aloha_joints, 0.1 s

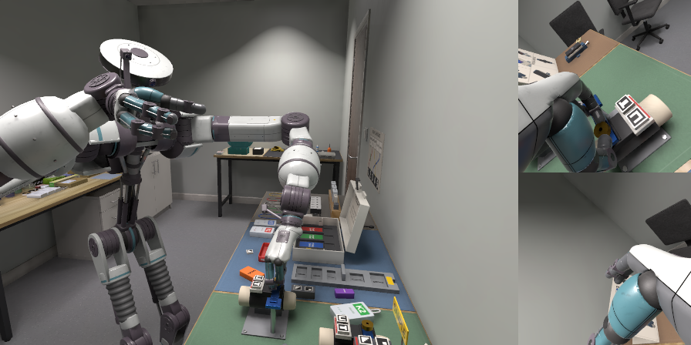R joints 73 65 -28 136 -150 85 -33, 669 -310 594, 87 46 -17, 44 -89 -13, 119, tips 21 -14 152, 30 130 154, 6 130 155. L joints 110 35 -115 99 99 -31 -16, 678 -2 102, 1 1 -100, -30 95 1, 10, tips 25 -35 133, 26 -77 136, 9 -55 79. Torso joints 522. Base. Camera 1140 -712 626, -58 78 -22, 80 60 0
[1.925, 0.612, -2.011, 1.731, 1.720, -0.536, -0.277, 0.08, 0.025, -0.035, 0.133, 0.026, -0.077, 0.136, 0.009, -0.055, 0.079, 1.272, 1.137, -0.497, 2.366, -2.616, 1.482, -0.579, 1.00, 0.021, -0.014, 0.152, 0.030, 0.130, 0.154, 0.006, 0.130, 0.155, 0.522, 0.000, 0.000, 0.000]

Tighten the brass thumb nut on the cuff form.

[1.824, 0.609, -1.869, 1.636, 1.944, -0.712, -0.723, 0.00, 0.024, -0.042, 0.131, 0.027, -0.068, 0.132, 0.009, -0.055, 0.079, 1.270, 1.136, -0.498, 2.365, -2.617, 1.481, -0.579, 1.00, 0.021, -0.014, 0.152, 0.030, 0.130, 0.154, 0.006, 0.130, 0.155, 0.522, 0.000, 0.000, 0.000]
